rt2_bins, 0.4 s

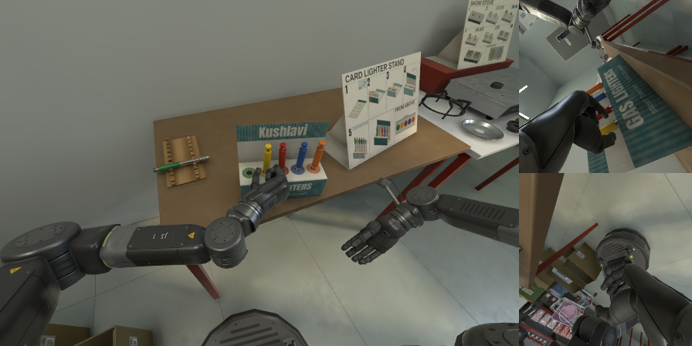R 277 -315 -22, -29 95 8, 4 10 -99, 29, tips 15 25 125, 21 69 126, 4 69 125, -13 69 121, -27 72 109. L 467 -124 110, 99 -10 -10, 10 99 -4, 17, tips 15 -24 124, 15 -70 125, 7 -43 73, -10 -41 65, -22 -40 58. Base. Camera 137 -21 490, 64 -16 -75, -21 -98 3

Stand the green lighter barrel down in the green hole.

0 128 128 128 128 128 128 176 128 128 128 128 128 128 128 128 128 128 128 128 128 128 128 107 158 144 107 151 146 209 128 128 128 128 128 128 128 128 128 128 128 129 129 128 129 128 128 128
